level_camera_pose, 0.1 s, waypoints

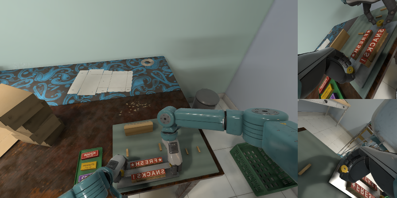R 102 617 218, 0 100 0, 13 0 -99, 29, tips 15 25 124, 24 69 125, 6 69 125. L -114 617 180, 0 100 0, -19 0 -98, 30, tips 15 -24 124, 24 -69 125, 6 -70 125. Base. Camera 1421, 0 72 70, 100 0 0
R525654305500600500513500401029t500500500i500500500m500500500 L472654295500600500481500402030t500500500i500500500m500500500 B500500500

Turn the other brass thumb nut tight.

R525655305500600500570500429029t500501500i500498500m500499500 L471655295500600500545500411029t500499500i500501500m500500501
